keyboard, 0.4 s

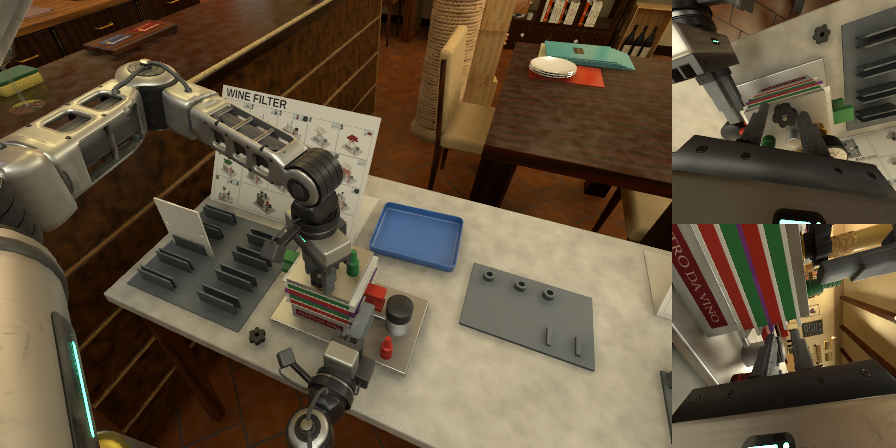R 46 564 357, 42 0 91, 0 -100 0, 21. L -34 505 396, 0 100 0, -58 0 81, 42. Base. Camera 662, -1 70 72, 100 1 0

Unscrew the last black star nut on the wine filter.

L> f3 x40
